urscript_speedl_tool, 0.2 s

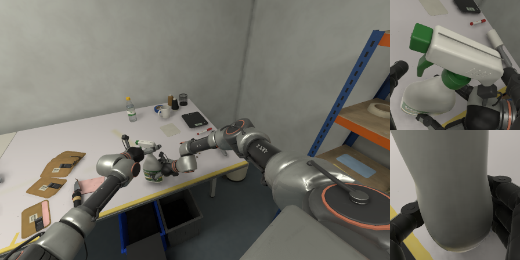R -217 730 625, -80 53 28, 33 -1 94, 51, tips 0 -36 144, 23 30 146, 0 32 146, -23 34 146. L -230 571 619, 28 44 85, 93 -36 -12, 108, tips 0 64 145, 23 -101 130, 0 -62 147, -23 -101 130. Base. Head -39 36. Camera 787, 0 59 81, 100 0 0

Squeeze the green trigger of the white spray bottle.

speedl(in_tool([0.001, -0.002, -0.002, 0.00, 0.00, 0.00]), a=5) # right
rq_move(182) # right
set_thumb([0.000, 0.000, 0.000]) # right
set_index([0.000, 0.000, 0.000]) # right
set_middle([0.000, 0.000, 0.000]) # right
set_ring([0.000, 0.000, 0.000]) # right
speedl(in_tool([0.002, -0.004, 0.020, 0.00, 0.00, 0.00]), a=5) # left
rq_move(37) # left
set_thumb([0.000, 0.000, 0.000]) # left
set_index([0.000, 0.000, 0.000]) # left
set_middle([0.000, 0.000, 0.000]) # left
set_ring([0.000, 0.000, 0.000]) # left
set_base([0.000, 0.000, 0.00])
set_head([0.00, 0.00])
